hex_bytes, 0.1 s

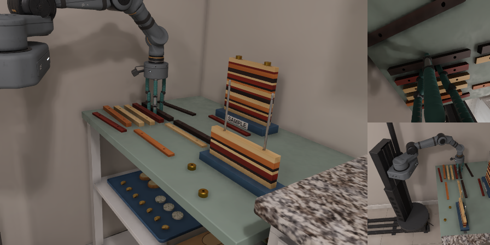R -100 423 1333, 0 100 0, 90 0 -44, 44. Base. Camera 442, 2 34 94, 100 -5 0

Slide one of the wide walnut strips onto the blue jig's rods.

800800800800800800A71800800800
